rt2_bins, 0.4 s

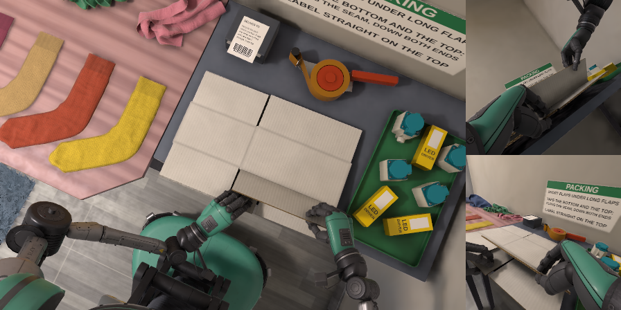R 409 -219 105, 7 54 -84, 93 27 26, 2, tips 15 33 123, 19 48 123, 5 51 125, -12 50 122, -27 50 110. L 367 -58 36, 71 -41 -57, -53 22 -82, 6, tips 16 -34 124, 21 -54 126, 4 -56 125, -13 -53 122, -28 -53 110. Base. Camera 352 -38 1199, 10 6 -99, 42 -91 -1

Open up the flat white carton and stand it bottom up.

0 128 128 128 128 129 128 255 128 128 128 128 128 128 128 128 128 128 128 128 128 128 128 128 128 128 129 127 128 255 129 118 123 128 135 125 128 132 126 129 130 127 128 129 128 128 128 128
